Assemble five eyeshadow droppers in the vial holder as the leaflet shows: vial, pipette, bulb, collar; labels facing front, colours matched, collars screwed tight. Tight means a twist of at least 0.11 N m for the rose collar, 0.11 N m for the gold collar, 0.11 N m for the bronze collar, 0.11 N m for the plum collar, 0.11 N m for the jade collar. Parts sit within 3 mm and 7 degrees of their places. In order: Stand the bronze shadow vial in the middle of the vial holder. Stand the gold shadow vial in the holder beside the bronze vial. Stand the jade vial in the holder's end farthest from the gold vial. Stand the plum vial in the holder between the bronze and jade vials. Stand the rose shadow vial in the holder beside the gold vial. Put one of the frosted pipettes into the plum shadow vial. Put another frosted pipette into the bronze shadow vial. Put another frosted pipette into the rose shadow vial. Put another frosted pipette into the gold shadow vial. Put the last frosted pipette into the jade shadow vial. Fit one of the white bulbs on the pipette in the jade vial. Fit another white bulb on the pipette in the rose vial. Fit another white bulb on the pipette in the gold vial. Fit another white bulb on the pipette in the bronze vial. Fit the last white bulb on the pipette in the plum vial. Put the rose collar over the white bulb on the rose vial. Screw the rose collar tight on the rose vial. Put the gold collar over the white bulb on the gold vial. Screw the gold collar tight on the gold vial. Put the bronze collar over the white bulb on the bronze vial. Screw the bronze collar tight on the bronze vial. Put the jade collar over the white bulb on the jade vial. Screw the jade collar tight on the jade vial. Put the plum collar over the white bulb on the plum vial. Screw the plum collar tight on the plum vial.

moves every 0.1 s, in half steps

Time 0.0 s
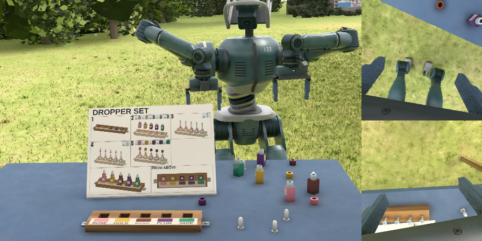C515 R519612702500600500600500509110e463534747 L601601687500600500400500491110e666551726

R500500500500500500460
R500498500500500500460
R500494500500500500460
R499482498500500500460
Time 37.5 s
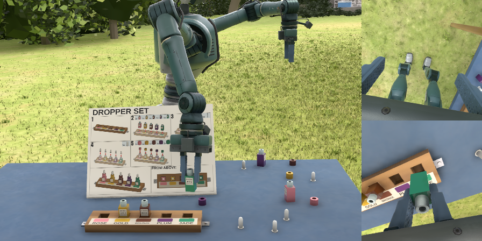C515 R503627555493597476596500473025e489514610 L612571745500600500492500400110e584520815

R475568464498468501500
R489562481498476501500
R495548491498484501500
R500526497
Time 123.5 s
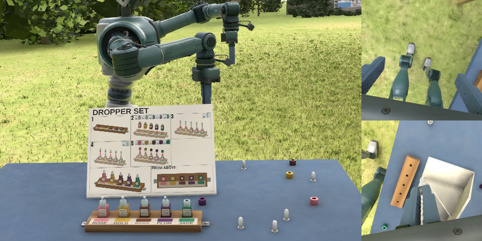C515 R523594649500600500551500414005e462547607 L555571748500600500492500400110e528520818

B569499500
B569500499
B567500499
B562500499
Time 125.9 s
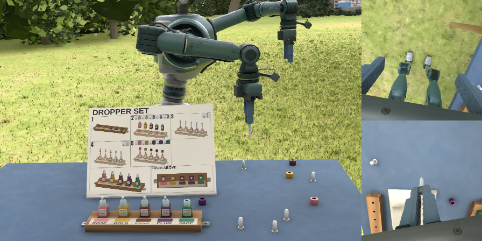C515 R550602608501600500520500402005e476531607 L611571743500600500492500400110e584520813

R419520406500536500500
R419520406500536500500
R420520405500536500500
R419522406498536501500e470498517
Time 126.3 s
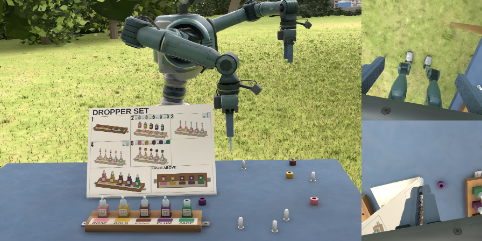C515 R533606588501600501494501400005e466526613 L611571743500600500492500400110e584520813

R419522406498534501500
R420520405500532500500
R419520404498528501500
R420522408498526501500
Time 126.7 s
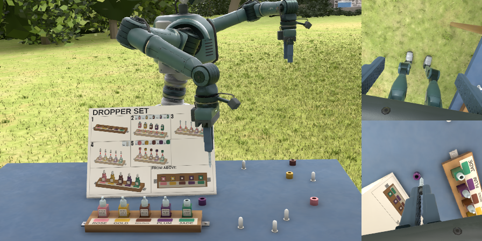C515 R518610571501600501473501404005e463527614 L611571743500600500492500400110e584520813

R424530412498522501500e508524491
R433536420500516500500e516534484
R451540442498508501500
R469540463498504501500
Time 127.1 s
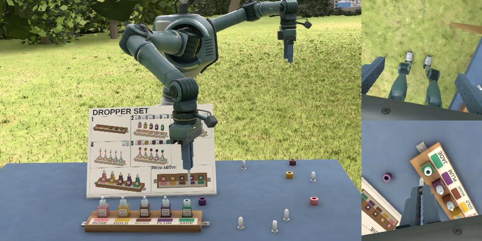C515 R501618552500600501459501409005e466533612 L611571743500600500492500400110e584520813

R487534482
R496524493
hold
R501504502
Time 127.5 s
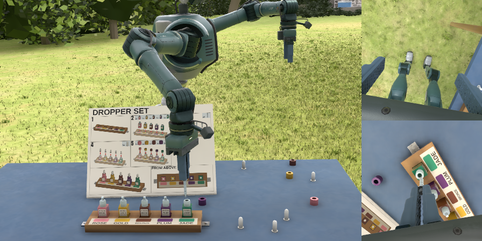C515 R499623550500600500459500409005e468535610 L611571743500600500492500400110e584520813

hold
hold
R500500500
R500502500
R501504502
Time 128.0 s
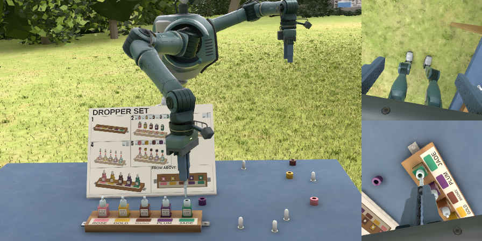C515 R499623550500600500459500409005e468535610 L611571743500600500492500400110e584520813

R503506503
R503510503501500502500
R503512500
R503512500
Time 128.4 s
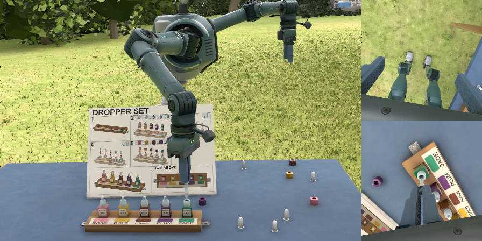C515 R500625550499600501459500409005e469536609 L611571743500600500492500400110e584520813

R500512500
R500512500
R500512500
R500512500
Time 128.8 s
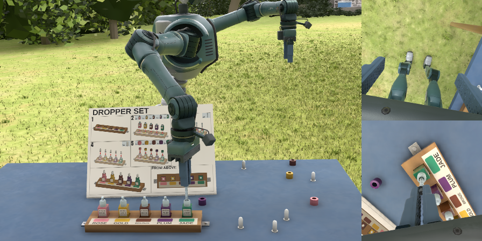C515 R500627550499600501459500409005e470536609 L611571743500600500492500400110e584520813

R500512500
R500512500
R500510500
R500510500
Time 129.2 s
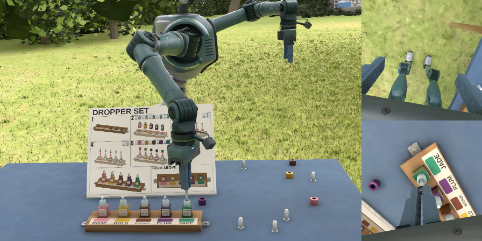C515 R500630550499600501459500409005e471537608 L611571743500600500492500400110e584520813

R500512500
R500512500
R500512500
R500512500
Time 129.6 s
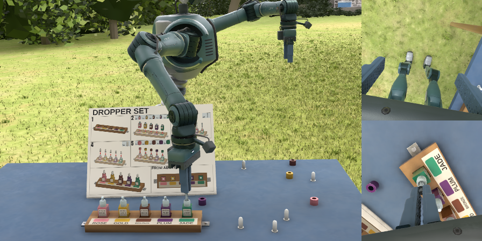C515 R500633551499600501459500409005e472538608 L611571743500600500492500400110e584520813

R500512500
R500512500
R500512500
R500512500
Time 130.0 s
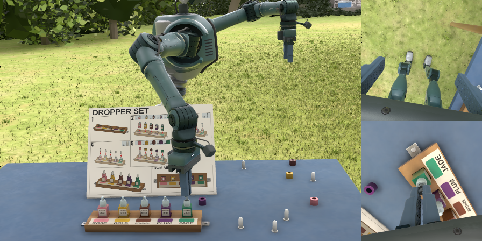C515 R500635550499600501459500409005e473539607 L611571743500600500492500400110e584520813

R500512500
R500512500
R500512500
R500512500e500510500
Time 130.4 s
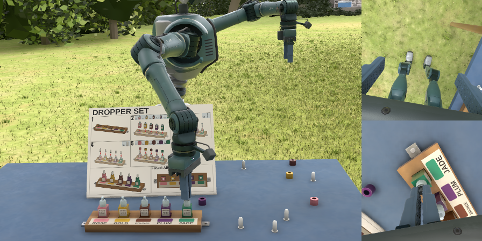C515 R500638551499600501459500409005e475540607 L611571743500600500492500400110e584520813

hold
hold
R500500500
hold
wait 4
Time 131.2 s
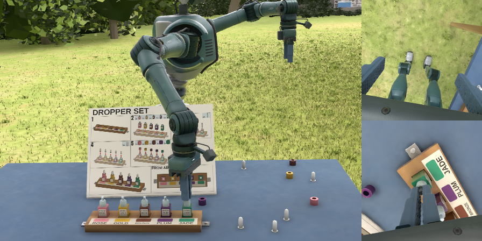C515 R500638551499600501459500409005e474541607 L611571743500600500492500400110e584521813

R500500500500500500514
hold
hold
hold
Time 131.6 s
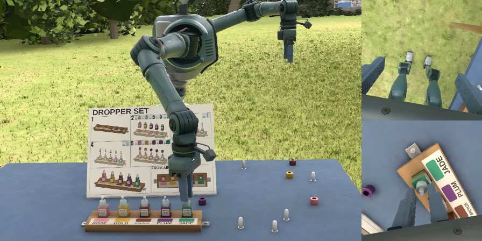C515 R500638551499600501459500409019e474541607 L611571743500600500492500400110e584521813

R500490500500500500506
R500470500
R504456505500502500504
R515454511500506500500
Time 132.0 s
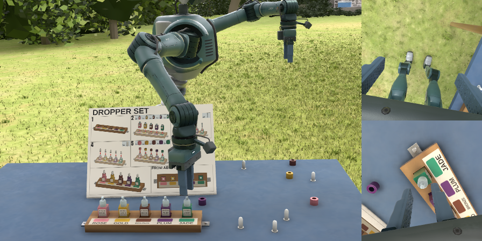C515 R501632551499600500458500409030e472539608 L611571743500600500492500400110e584521813

R535460523500510500500
R559464536500514500500
R581472552500518500500
R597484562500524500500
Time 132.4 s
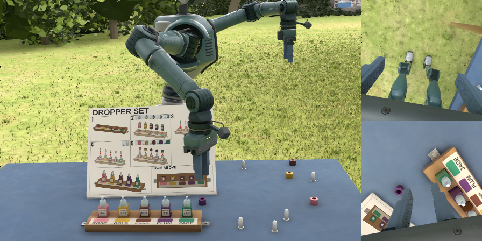C515 R514625560499600500448500415030e471533609 L611571743500600500492500400110e584521813

R608494569502530499500e525498489
R610502569502536499500e532508486
R610506569502538499500e543514482
R609510571500540500500e550516482
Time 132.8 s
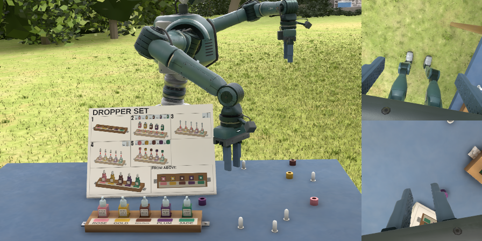C515 R537625574500600500428500430030e478534606 L611571743500600500492500400110e584520813

R609512571500542500500e557526481
R606514570500542500500
R609516571502542499500
R607520572500542500500
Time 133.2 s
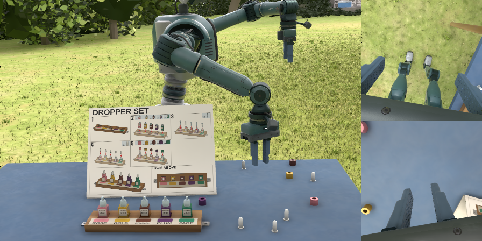C515 R560628589500600500411500455030e491540602 L611571743500600500492500400110e584520813

R608522569500540500500
R608524569500536500500
R608526569500534500500
R609530571499530498500
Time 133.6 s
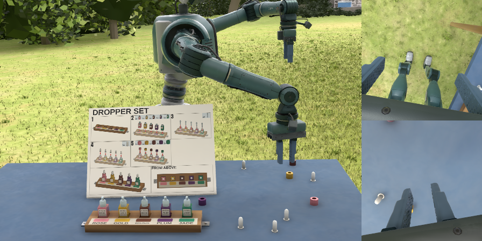C515 R582634603499600500402499479030e510549602 L611571743500600500492500400110e584520813

R606534570499524498500
R603538567502516499500
R590538558502510499500e591534536
R564536543
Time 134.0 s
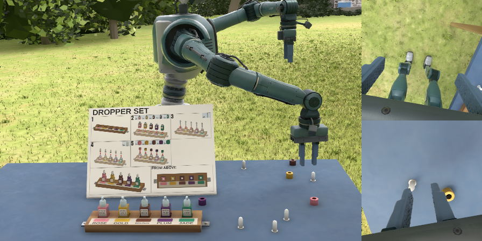C515 R601641615500600501401500489030e531558608 L611571743500600500492500400110e584520813

R538526523499502498500
R515516508
R503506500
hold
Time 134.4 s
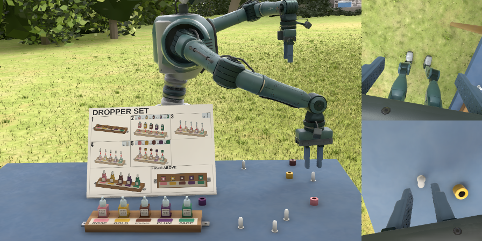C515 R606644618500600500400500490030e537560611 L611571743500600500492500400110e584520813

hold
hold
R500516500
R502530499
R502538499
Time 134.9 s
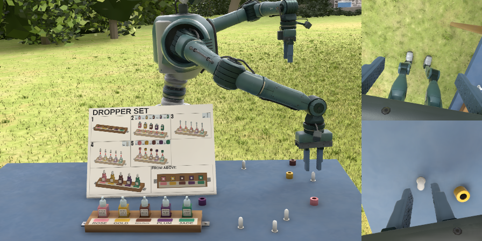C515 R606647618500600500400500490030e537562612 L611571743500600500492500400110e584520813

R502534499
R500530500
R500520500
R500510500
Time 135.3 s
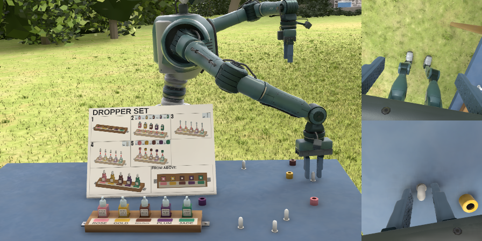C515 R606653618500600500400500490030e539564613 L611571743500600500492500400110e584520813

R500504500
hold
R500500500500500500470
hold
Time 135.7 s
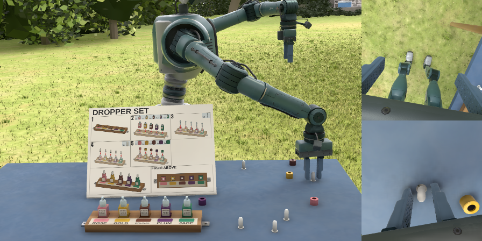C515 R606654618500600500400500490025e539565614 L611571743500600500492500400110e584520813

hold
hold
hold
hold
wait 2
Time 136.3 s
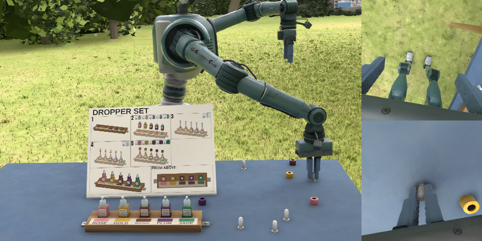C515 R606654618500600500400500490010e539565614 L611571743500600500492500400110e584520813

R497484500
R496466498500498500500
R488454492
R472454482500496500500
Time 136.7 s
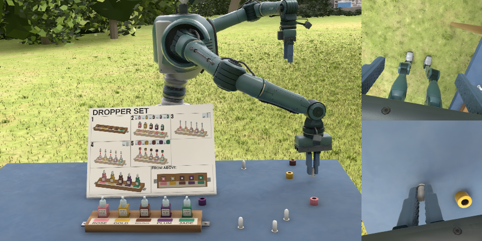C515 R605648617500600500401500489010e536562611 L611571743500600500492500400110e584520813

R446458467500492500500
R422460451500486500500
R405468439501482502500
R394476433501480502500
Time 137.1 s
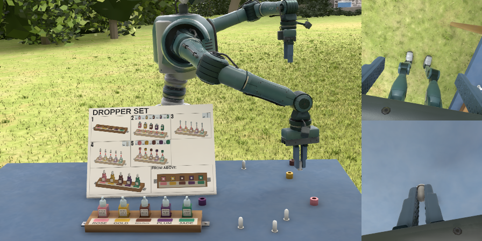C515 R590640608501600500402501480010e521554604 L611571743500600500492500400110e584520813

R392480431501478502500
R392480431500476500500
R391480429498474501500
R390480428498472501500
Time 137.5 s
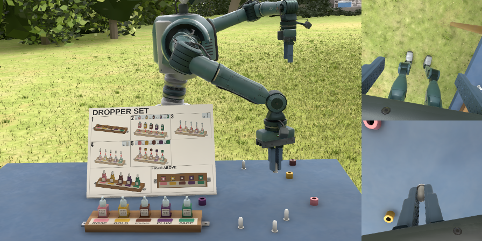C515 R567636594500600500407500464010e501545601 L611571743500600500492500400110e584520813

R390480428500472500500
R391482429500472500500e425466511
R391482429500472500500
R391484429500474500500
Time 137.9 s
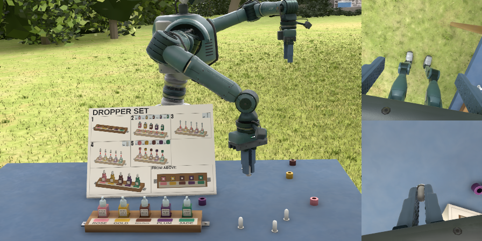C515 R544632579501600500416501446010e485537604 L611571743500600500492500400110e584520813

R390486428500476503500
R391488429498478501500
R391492429498480501500
R390496428500482500500e466502513
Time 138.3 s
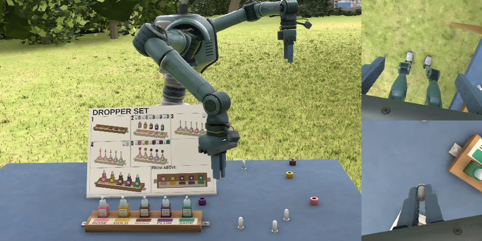C515 R521629564500600500425500433010e476532607 L611571743500600500492500400110e584520813

R393502428500486500500
R401506435500492500500
R431510456
R465510477
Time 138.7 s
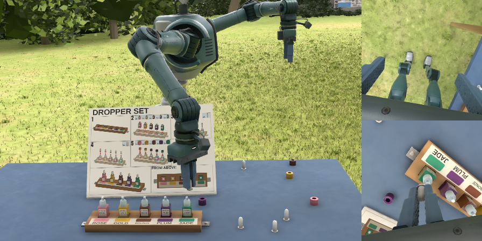C515 R501630551500600500430501429010e473535608 L611571743500600500492500400110e584520813

R489508493
R497506500
R500502500
hold
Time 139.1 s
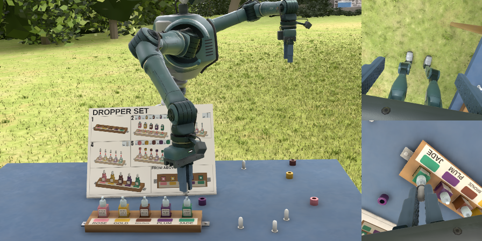C515 R500631551500600500430500429010e473535608 L611571743500600500492500400110e584520813

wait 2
R500502500
hold
R503506500
R503510500
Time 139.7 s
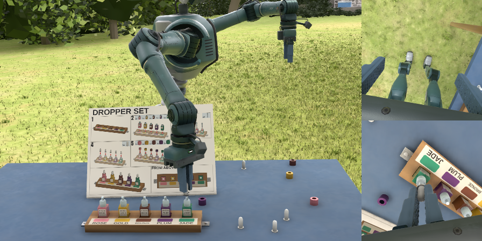C515 R500632550500600500430500429010e474536608 L611571743500600500492500400110e584520813

R502512499
R500512500
R500510500
R501510502
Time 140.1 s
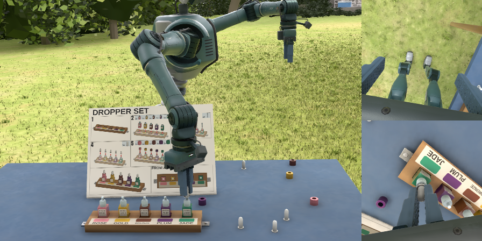C515 R500634550500600500430500429010e475537607 L611571743500600500492500400110e584520813

R500508500
R500508500
R500510500
R500510500
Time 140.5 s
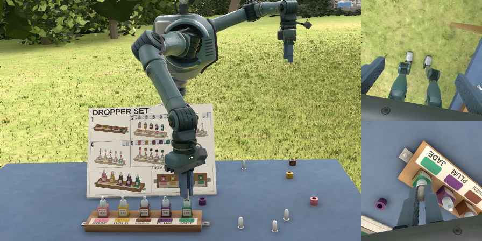C515 R500636550500600500430500429010e476538607 L611571743500600500492500400110e584520813

hold
hold
R500504500500500500514
hold
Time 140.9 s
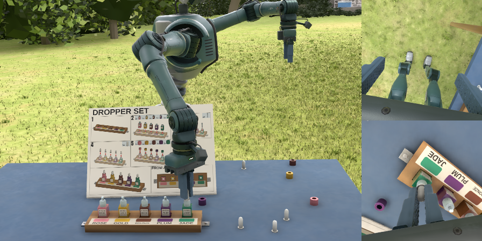C515 R500637550500600500430500429013e476538606 L611571743500600500492500400110e584520813

hold
hold
R500498500500500500506
R500484500
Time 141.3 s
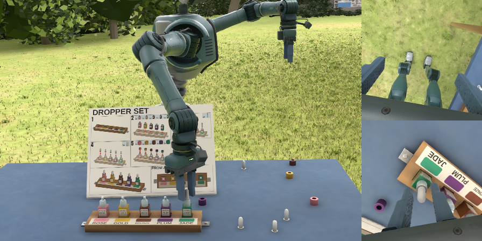C515 R500637550500600500430500429030e476538606 L611571743500600500492500400110e584520813

R500462500
R502448499
R509446498499502498500e475484513
R523456494496504495500e485490507
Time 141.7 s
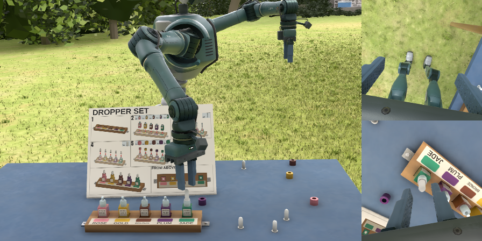C515 R501628550500600499430500429030e472534608 L611571743500600500492500400110e584520813

R541468487495504494500e500494503
R566482479491508492500
R595494470484514487500
R612506466480518483500
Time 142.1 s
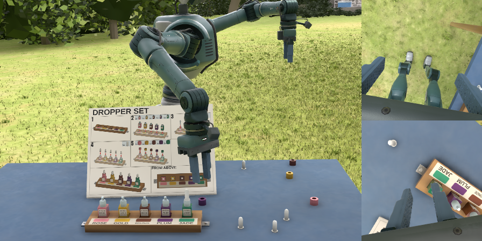C515 R514623546506599492425499433030e475534607 L611571743500600500492500400110e584520813

R618516463475520479500
R620524462472522479500
R618530463472522479500
R614538464475522482500
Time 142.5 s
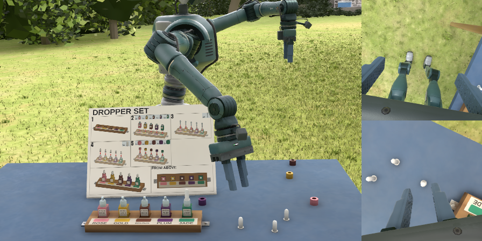C515 R539628538518594472416500446030e487538603 L611571743500600500492500400110e584520813

R606544468474518485500
R586548475480514488500
R557550481486510493500
R529546488492506496500
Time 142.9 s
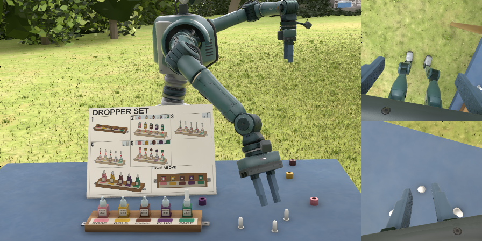C515 R557638533521588458411500455030e502547601 L611571743500600500492500400110e584520813

R513538494495504497500
R503524497496502498500
hold
R499502498
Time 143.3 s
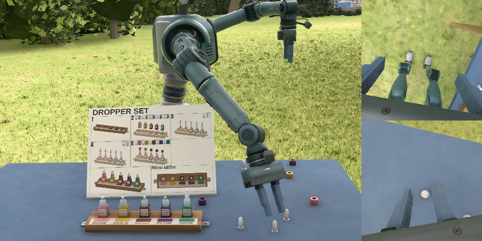C515 R559643532522587455410500457030e506551602 L611571743500600500492500400110e584521813

hold
hold
R500508500
R502522499
R502534499
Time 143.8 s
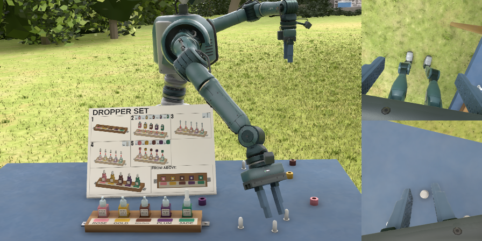C515 R559645532522587455410500457030e508552602 L611571743500600500492500400110e584521813

R502538499
R500532500
R500524500e519514505
R500514500
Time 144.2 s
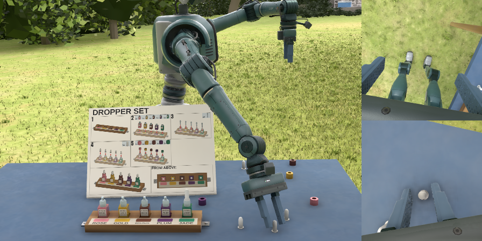C515 R559651532522587455410500457030e512556603 L611571743500600500492500400110e584520813

hold
hold
R499500498500500500470
hold
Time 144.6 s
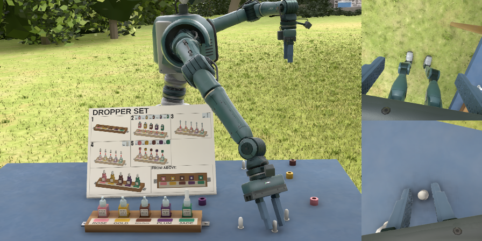C515 R559653532522587455410500457027e513557603 L611571743500600500492500400110e584520813

R500500500
hold
hold
hold
hold
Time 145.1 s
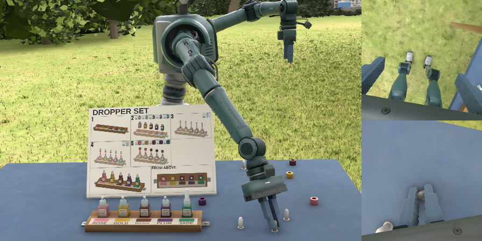C515 R559653532522587455410500457010e513557603 L611571743500600500492500400110e584520813

hold
R497482500
R494464500500504500500
R481446503500510500500
